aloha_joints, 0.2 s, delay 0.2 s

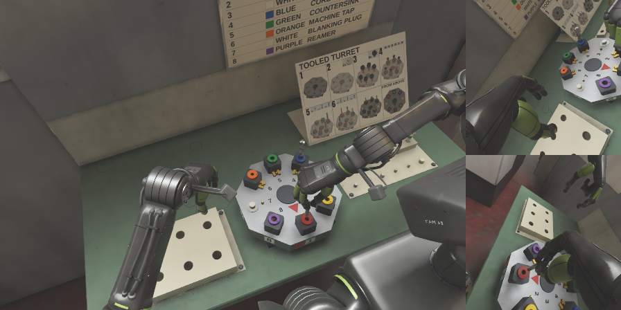R joints 101 25 -86 128 -100 55 -144, 304 77 202, 2 8 -100, 27 96 8, 1, tips 15 37 124, 24 54 125, 6 54 125, -10 40 61, -21 39 56. L joints 121 85 -91 121 103 -77 9, 380 314 276, 0 0 -100, -86 51 0, 58, tips 15 -10 125, 24 -83 126, 6 -83 125, -10 -40 66, -21 -40 59. Torso joints 467. Base. Camera -42 339 929, 61 -15 -78, -34 -93 -10
[2.112, 1.486, -1.589, 2.116, 1.799, -1.347, 0.150, 0.61, 0.015, -0.010, 0.125, 0.024, -0.083, 0.126, 0.006, -0.083, 0.125, -0.010, -0.040, 0.066, -0.021, -0.040, 0.059, 1.761, 0.436, -1.508, 2.226, -1.750, 0.953, -2.513, 0.01, 0.015, 0.037, 0.124, 0.024, 0.054, 0.125, 0.006, 0.054, 0.125, -0.010, 0.040, 0.061, -0.021, 0.039, 0.056, 0.467, 0.000, 0.000, 0.000]

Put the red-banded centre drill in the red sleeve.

[2.112, 1.487, -1.589, 2.116, 1.799, -1.346, 0.149, 0.61, 0.015, -0.010, 0.125, 0.024, -0.084, 0.126, 0.006, -0.084, 0.125, -0.010, -0.040, 0.066, -0.022, -0.040, 0.058, 1.739, 0.429, -1.529, 2.234, -1.799, 0.938, -2.490, 0.00, 0.015, 0.041, 0.123, 0.023, 0.051, 0.124, 0.006, 0.052, 0.124, -0.010, 0.040, 0.061, -0.021, 0.039, 0.056, 0.467, 0.000, 0.000, 0.000]
